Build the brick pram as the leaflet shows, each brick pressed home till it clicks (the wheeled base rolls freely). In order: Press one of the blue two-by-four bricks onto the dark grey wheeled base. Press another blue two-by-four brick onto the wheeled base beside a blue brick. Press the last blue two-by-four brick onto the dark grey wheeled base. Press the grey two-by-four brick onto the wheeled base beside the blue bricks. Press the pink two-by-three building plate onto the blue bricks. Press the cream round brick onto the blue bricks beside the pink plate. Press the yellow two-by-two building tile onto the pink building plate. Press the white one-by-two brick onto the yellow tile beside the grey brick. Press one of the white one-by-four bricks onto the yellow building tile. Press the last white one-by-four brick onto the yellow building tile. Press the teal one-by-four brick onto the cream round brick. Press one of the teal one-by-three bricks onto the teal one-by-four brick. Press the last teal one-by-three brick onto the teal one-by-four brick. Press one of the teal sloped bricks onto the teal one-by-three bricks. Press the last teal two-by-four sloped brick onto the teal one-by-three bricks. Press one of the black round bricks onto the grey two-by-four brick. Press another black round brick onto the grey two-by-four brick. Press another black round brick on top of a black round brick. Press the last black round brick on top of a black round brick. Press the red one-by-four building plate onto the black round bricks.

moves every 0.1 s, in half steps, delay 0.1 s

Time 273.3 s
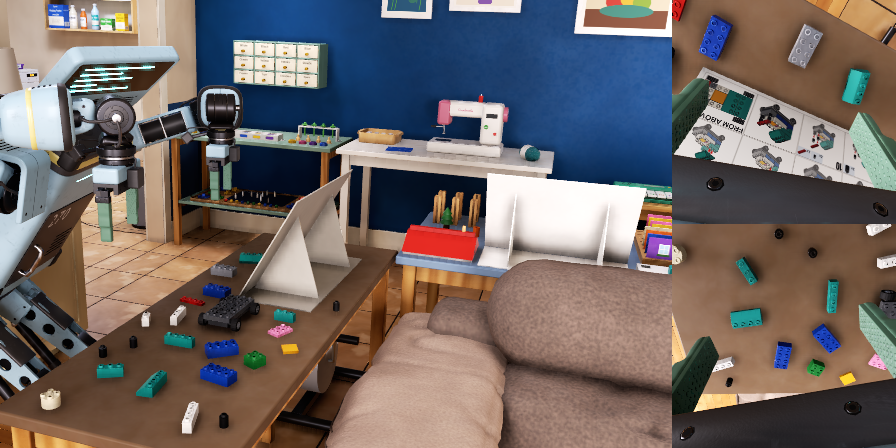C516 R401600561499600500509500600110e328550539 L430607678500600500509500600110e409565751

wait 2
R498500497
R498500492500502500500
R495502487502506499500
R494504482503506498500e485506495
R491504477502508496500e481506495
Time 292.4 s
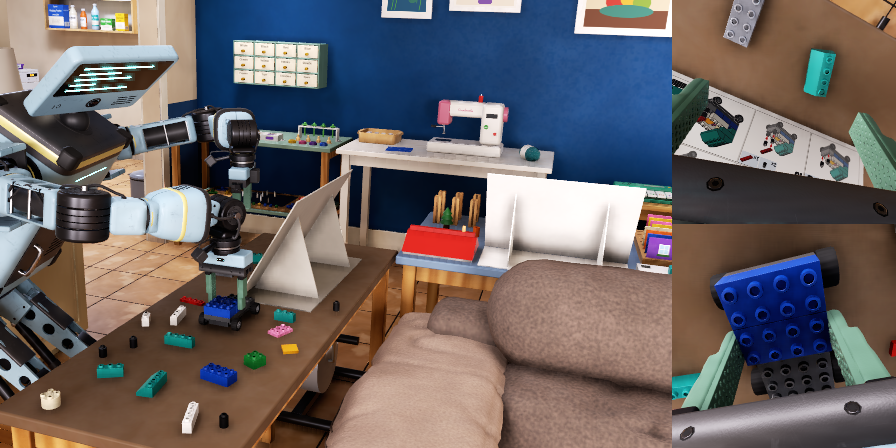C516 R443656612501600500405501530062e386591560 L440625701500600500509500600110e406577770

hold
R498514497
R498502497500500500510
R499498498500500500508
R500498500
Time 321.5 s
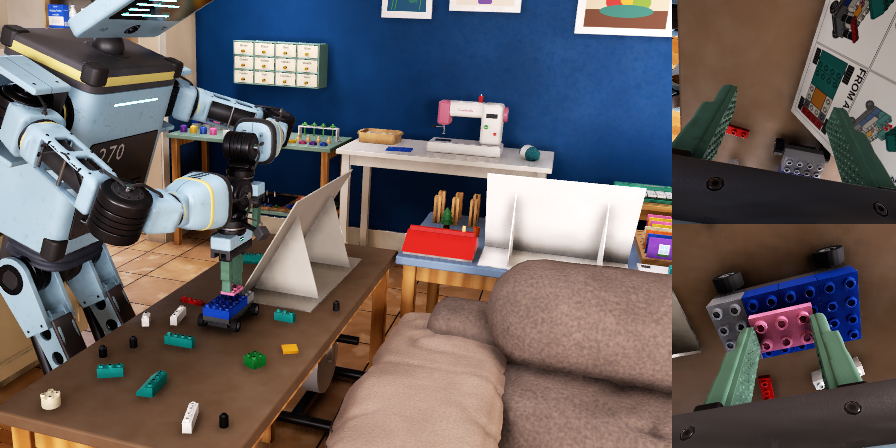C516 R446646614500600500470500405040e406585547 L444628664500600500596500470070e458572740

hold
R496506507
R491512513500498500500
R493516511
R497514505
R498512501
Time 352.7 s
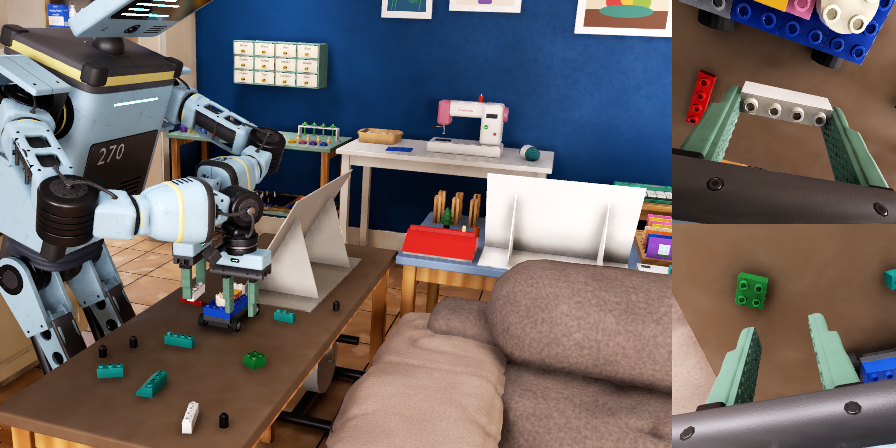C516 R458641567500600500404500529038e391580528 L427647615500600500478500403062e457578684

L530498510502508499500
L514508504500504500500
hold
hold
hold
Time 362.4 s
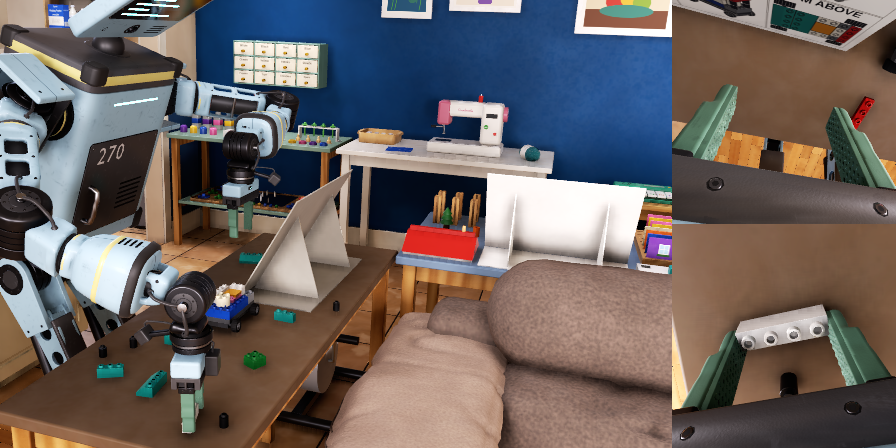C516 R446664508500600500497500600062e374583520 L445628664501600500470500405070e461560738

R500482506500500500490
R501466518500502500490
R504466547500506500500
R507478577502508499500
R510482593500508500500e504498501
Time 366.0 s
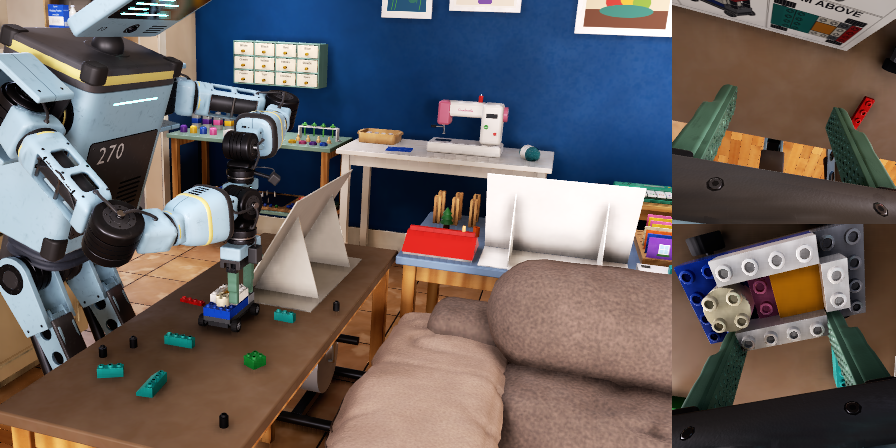C516 R451651612500600501529499596062e401597552 L445628664501600500470500405070e461560738

R499520498
hold
R499520496500500500500
hold
hold
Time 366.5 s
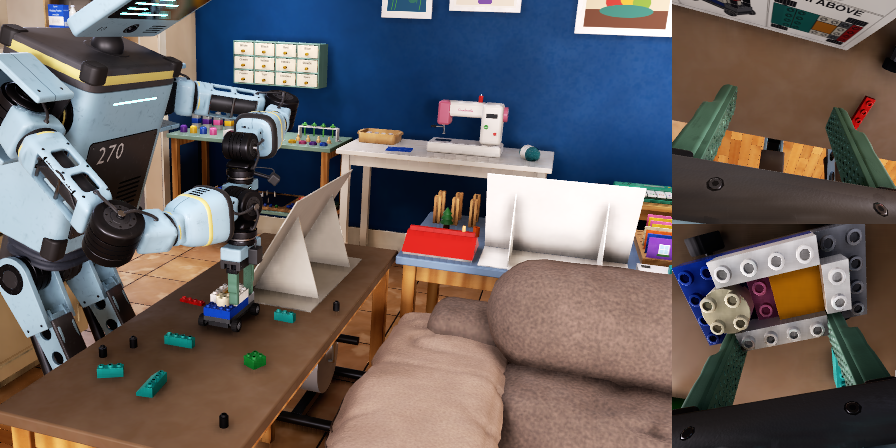C516 R451651612500600500529500596062e401597552 L444628664501600500470500405070e461560738

hold
R499518496
R499510496
R499502498500500500510
R499500498500500500508
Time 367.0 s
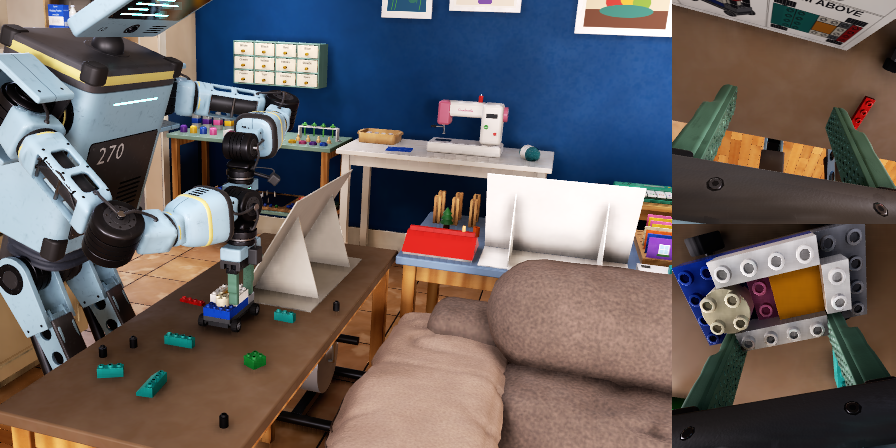C516 R451651612500600500529500596070e401597552 L445628664500600500470500405070e461560738

hold
hold
R500496500
R500478500
R499458498500498500500
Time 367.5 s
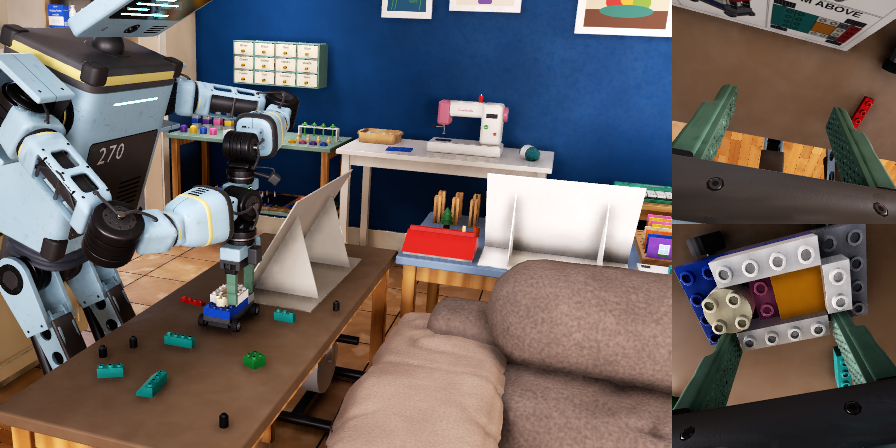C516 R451650611500600500529500596070e401597552 L445628664501600500470500405070e461560738

R494456494500486500500
R488466489500472500507
R484478482500466500500
R478490475501464502500e489482466
R475502472501462502500
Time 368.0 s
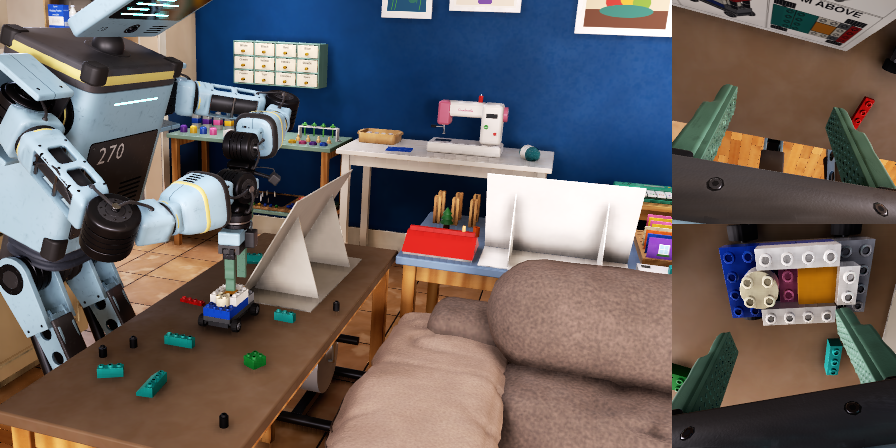C516 R448641608500600500509500600077e401593548 L445628664501600500470500405070e461560738

R475506472500464500500
R475508472500464500500
R475510472498464501500
R475508472500464500500
R477508472500464500500
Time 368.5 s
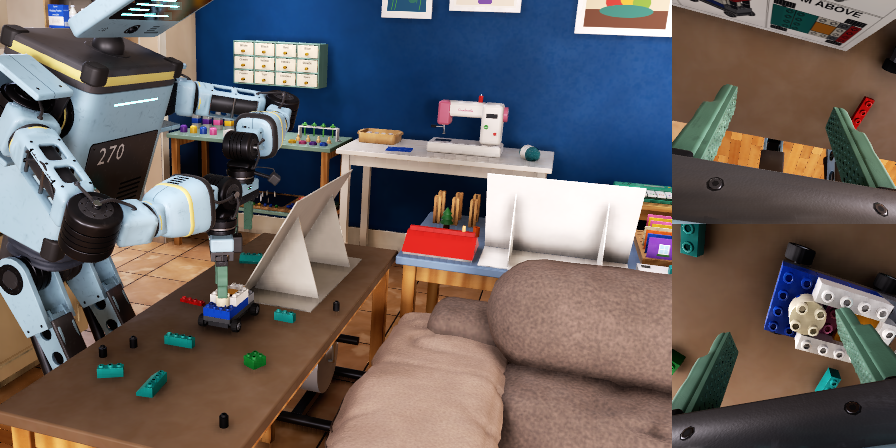C516 R441642600500600500470500595077e395589537 L445628664501600500470500405070e461560738

R475510472501464502500
R475508472501464502500
R477508472500464500500
R477508474500464500500
R475508472498464501500
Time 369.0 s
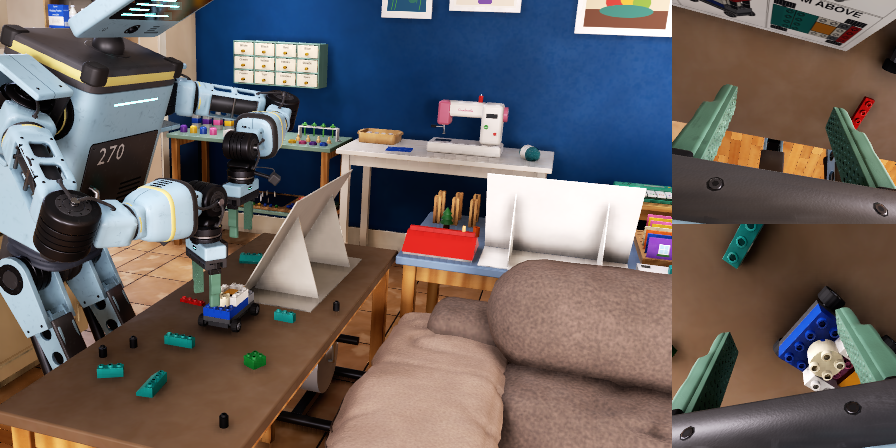C516 R434645592500600500439500579077e388587529 L445628664501600500470500405070e461560738

R475508472500464500500e477482474
R477508472500464500500e475482474
R477508472500464500500e475486479
R477512474500464500500e473488479
R478516475500464500500e474490483
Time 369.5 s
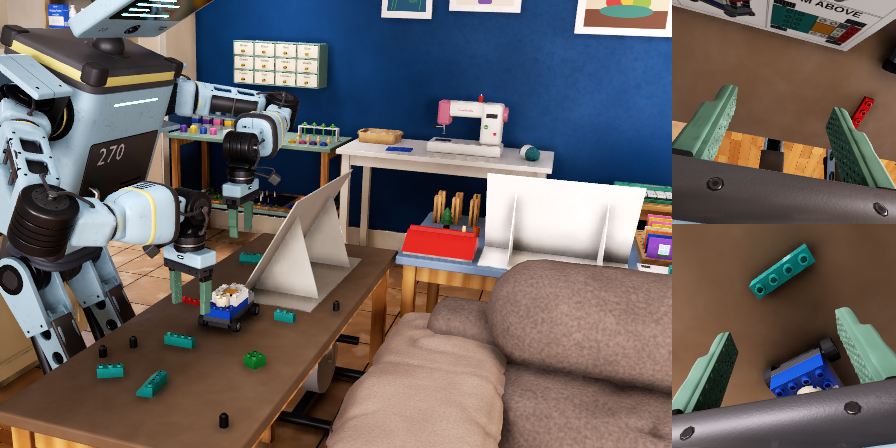C516 R428647585500600500418500557077e382583524 L445628664501600500470500405070e461560738

R480520477498464501500
R483526480500466500500
R488534487500472500500
R494534494500480500500
R498522499500490500500
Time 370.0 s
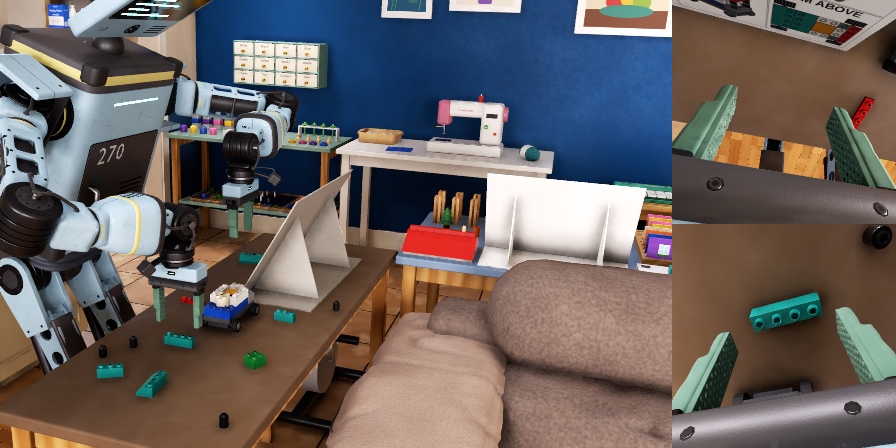C516 R423655580500600500404500528077e376583521 L445628664501600500470500405070e461560738

hold
hold
hold
R501516502
R501534504
R501536504
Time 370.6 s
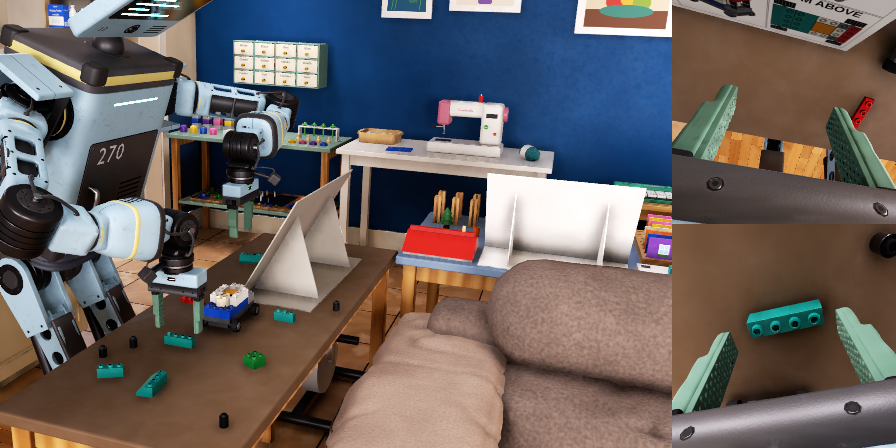C516 R423658580500600500404500526077e376585522 L445628664501600500470500405070e461560738

R500526500
R500516500
R500510500
hold
R500502500
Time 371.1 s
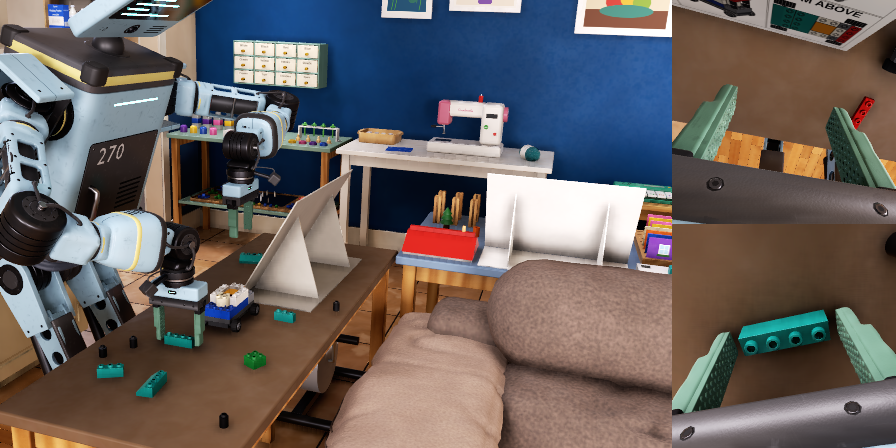C516 R423664580500600500404500527077e376587523 L445628664501600500470500405070e461560738

R500500500500500500460
R500500500500500500460
R500500500500500500460
R500500500500500500490
R500498500500500500490
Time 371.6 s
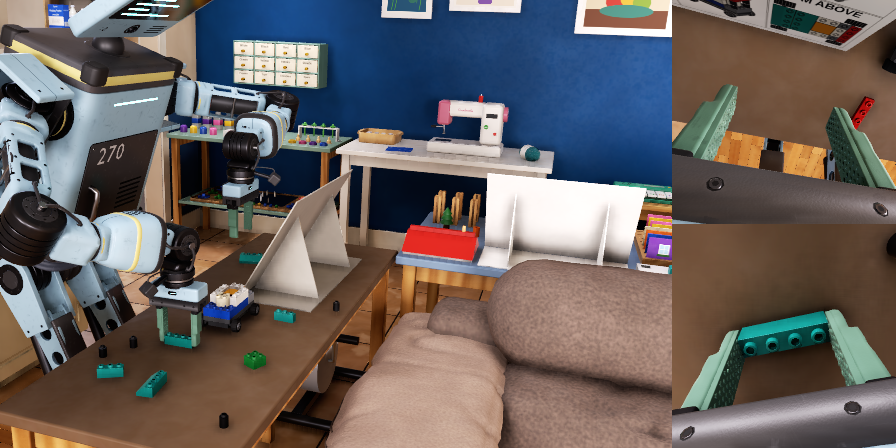C516 R423664580500600500404500527062e376587523 L445628664501600500470500405070e461560738

R501484502500500500490
R506466506
R519458521
R535456539500502500500
R544454549e559494530
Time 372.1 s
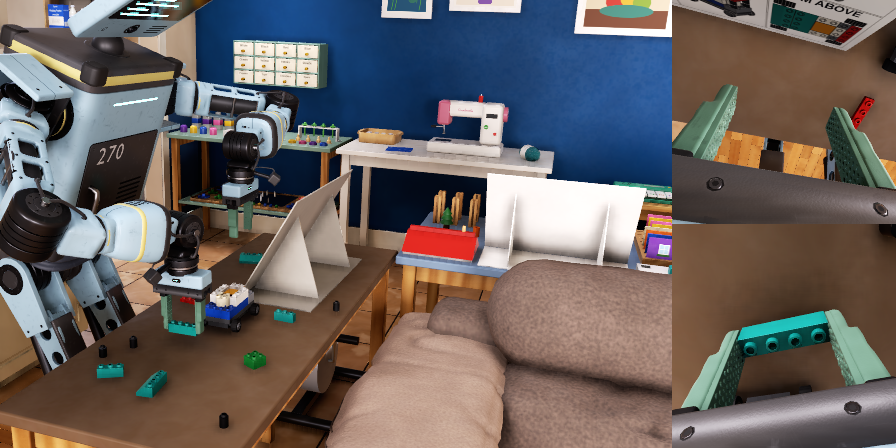C516 R426656584500600500404500527062e378585523 L445628664501600500470500405070e461560738

R548454554501502502500e565490534
R546456553500502500500
R541462546500504500500
R528488531
R515512516
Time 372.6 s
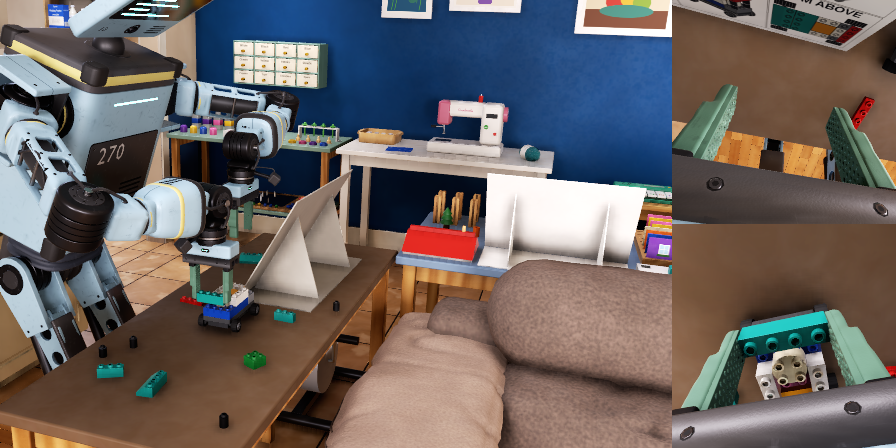C516 R439646598500600500404500529062e395584534 L445628664501600500470500405070e461560738

R506514506
hold
hold
R502504506
R504508511500498500500
R502510512
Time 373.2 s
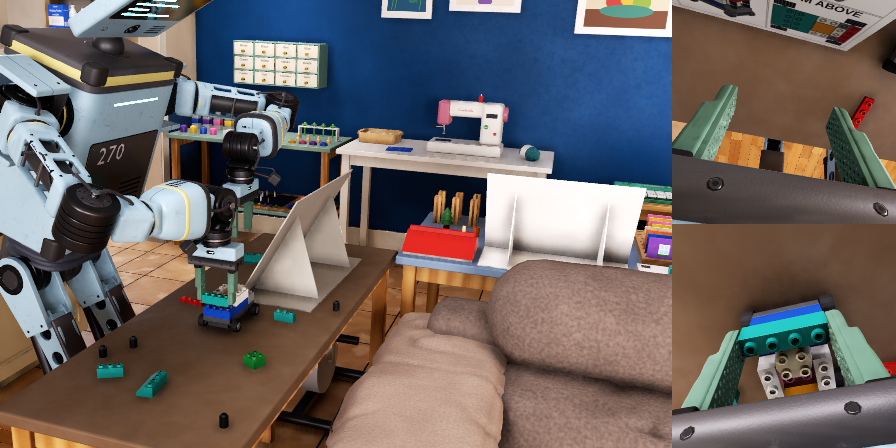C516 R440648599500600500404500529062e396585535 L445628664501600500470500405070e461560738

R502510506
R501510502
R500508500
hold
hold
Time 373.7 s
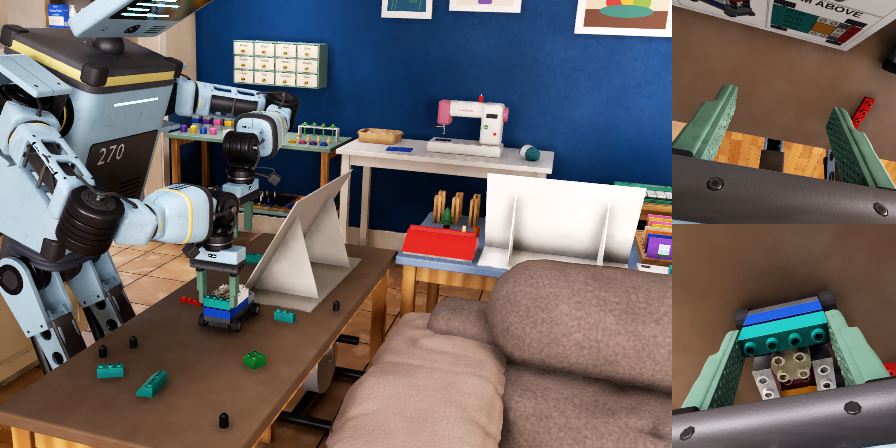C516 R440650601500600500404500529062e397586537 L445628664501600500470500405070e461560738

R500510500
R499516498
R499518498
R499518498
hold
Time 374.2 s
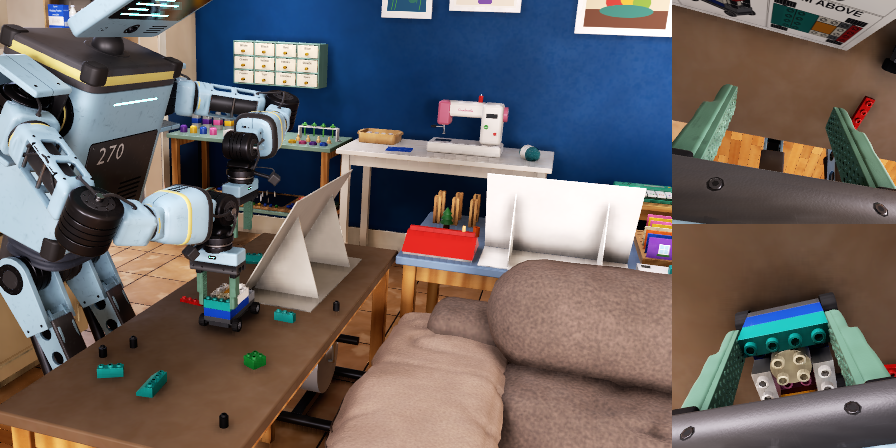C516 R440651601500600501404500528062e396587537 L445628664501600500470500405070e461560738

hold
R499508496
R498500494498500501510
R499500496498500501508
hold
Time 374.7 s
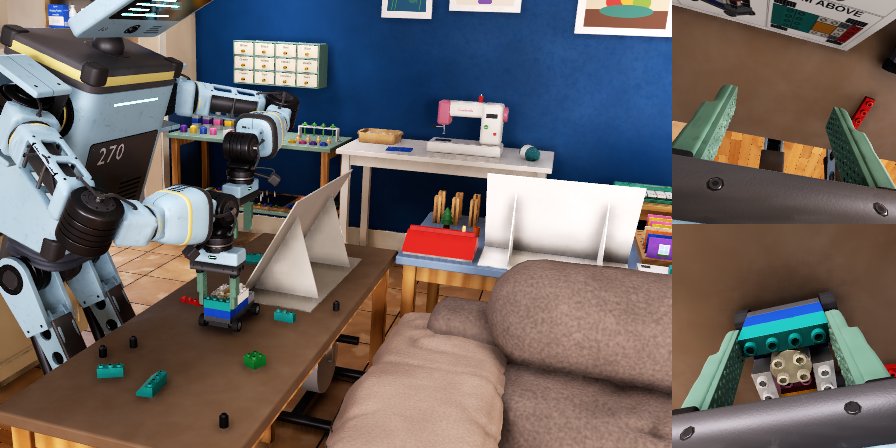C516 R440651601500600500404500528063e396587537 L445628664500600500470500405070e461561738

hold
R500494500
R501476502
R505458503502502499500
R527452513506502498500
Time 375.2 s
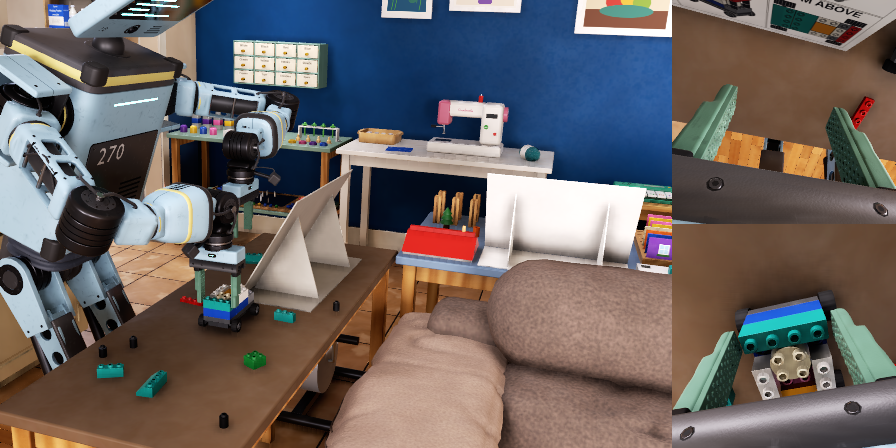C516 R440647601500600500404500529070e397585536 L445628664501600500470500405070e461560738

R554454525510502497491
R578474537511502496500
R592496541511504496500
R596508542511504496500
R595516542513504496500
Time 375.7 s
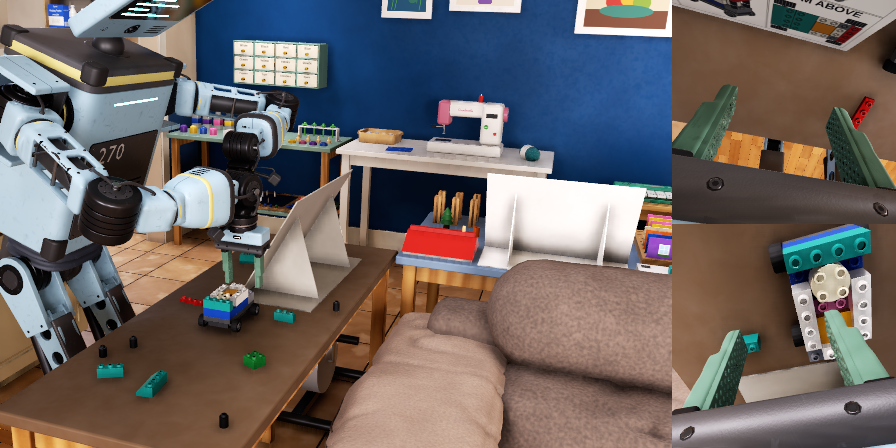C516 R459640609503600509405500531061e407583547 L445628664501600500470500405070e461560738

R580538536513504494500e530510556
R561558527511502495500
R536562516507502496500
R514552506
R502532501501500498500
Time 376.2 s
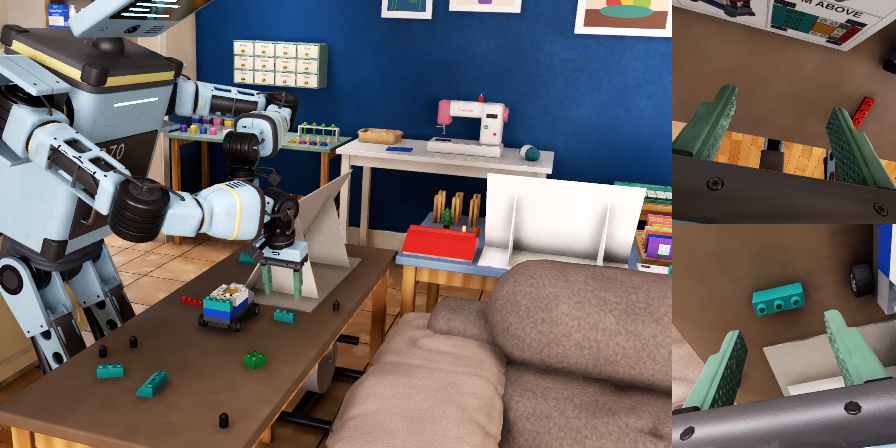C516 R475652617506598518406499534061e412588559 L445628664501600500470500405070e461560738

hold
hold
hold
R499520498
R499536498
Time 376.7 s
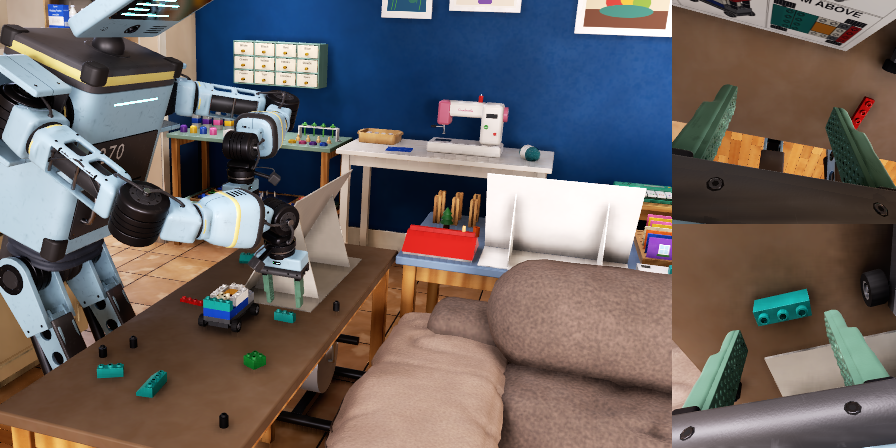C516 R475655617507598519406500534061e411589559 L445628664501600500470500405070e461560738

R498538501
R500528500
R500518500
R500510500
hold
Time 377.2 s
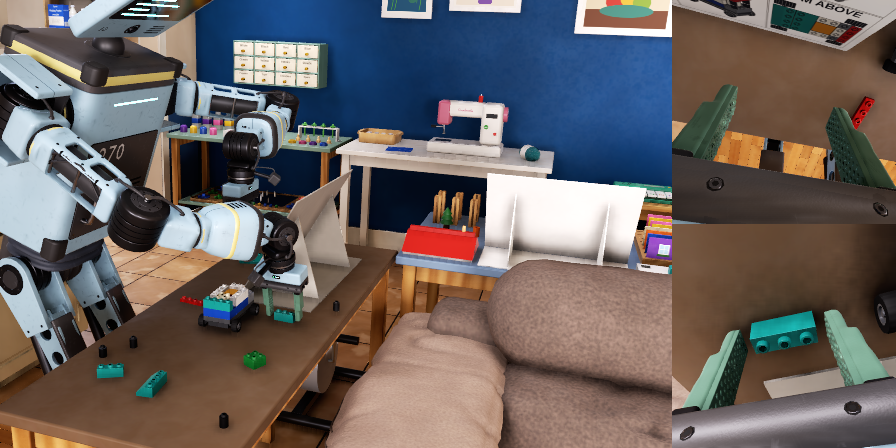C516 R475663617507598519406500533061e410592562 L445628664501600500470500405070e461560738

R500502500
R500500500500502500460
R500500500500502500460
R500500500500500500460
R500500500500500500460
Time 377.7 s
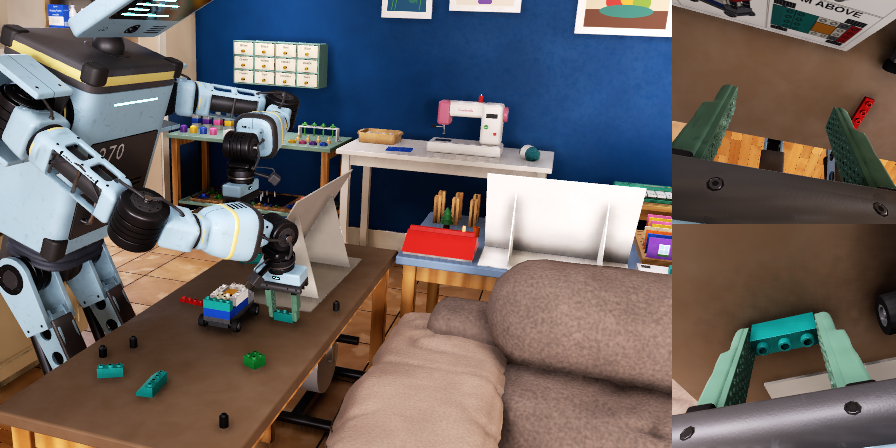C516 R475663617507598519406500534047e410592562 L445628664501600500470500405070e461560738

R500496500500500500490
R500478500500500500490
R500460500500502500490
R496450499500510500500
R491450499500520500500
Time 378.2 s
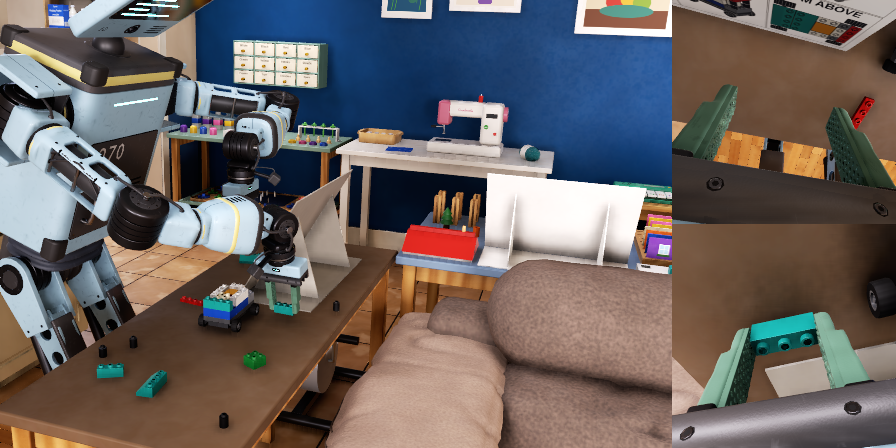C516 R475657617507598518407500536046e411591560 L445628664501600500470500405070e461560738

R489454497500528500500e498482473
R486460496500532500500
R482466495501534502500
R479468494501536502500
R475472493500536500500
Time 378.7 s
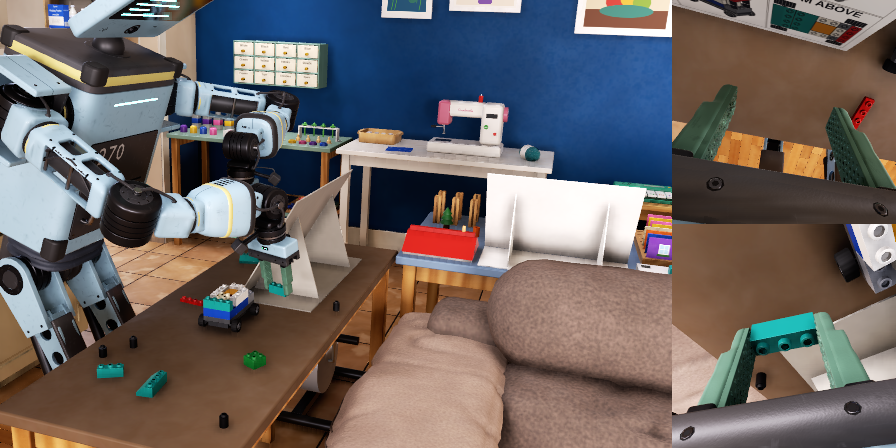C516 R470645615512598515423500564046e409587552 L445628664501600500470500405070e461560738

R470476492500534500500
R467480494500534500500
R466486492500536500500
R464490492500536500500
R464492490500536500500
